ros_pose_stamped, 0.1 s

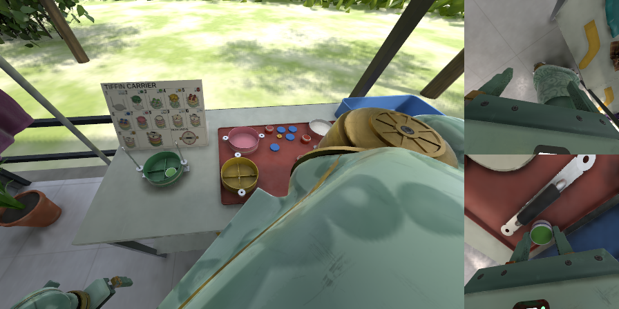R -115 -721 835, -1 1 -100, 32 -95 -1, 44. L 343 218 769, 0 0 -100, 0 -100 0, 110. Base. Head -50 52. Camera 109 -58 1384, 40 -47 -78, -76 -65 0
right_pose: {position: {x: -0.1147, y: -0.7211, z: 0.8353}, orientation: {x: -0.987, y: -0.161, z: 0.003, w: 0.004}}
right_gripper: {position: 0.0438}
left_pose: {position: {x: 0.3427, y: 0.2178, z: 0.7692}, orientation: {x: -1.000, y: 0.000, z: 0.000, w: 0.000}}
left_gripper: {position: 0.1100}
base: {forward: 0.0000, left: 0.0000, turn_left: 0.000}
head: {pan: -0.866, tilt: 0.899}

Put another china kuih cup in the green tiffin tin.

right_pose: {position: {x: -0.1150, y: -0.7209, z: 0.8419}, orientation: {x: -0.987, y: -0.161, z: 0.003, w: 0.004}}
right_gripper: {position: 0.0389}
left_pose: {position: {x: 0.3430, y: 0.2179, z: 0.7691}, orientation: {x: -1.000, y: 0.000, z: 0.000, w: 0.000}}
